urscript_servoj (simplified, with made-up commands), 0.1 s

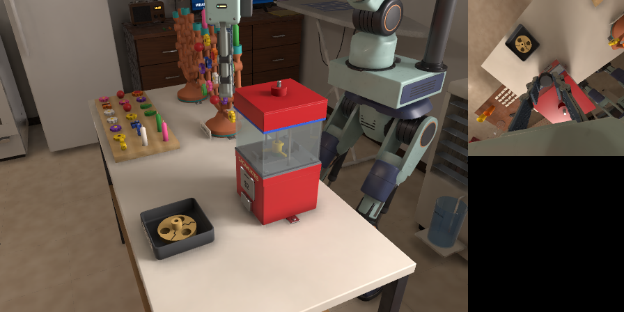R joints -1 45 25 51 -18 86 -123, 642 134 310, 1 1 -100, -60 -80 -1, 32. Torso joints 308. Base. Camera 1033 771 578, -46 -73 -51, -84 55 -3
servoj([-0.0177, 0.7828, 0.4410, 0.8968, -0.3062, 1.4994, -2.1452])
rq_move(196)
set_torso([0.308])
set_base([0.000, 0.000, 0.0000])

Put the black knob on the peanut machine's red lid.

servoj([-0.0288, 0.6597, 0.4284, 1.0455, -0.2584, 1.4762, -1.9423])
rq_move(214)
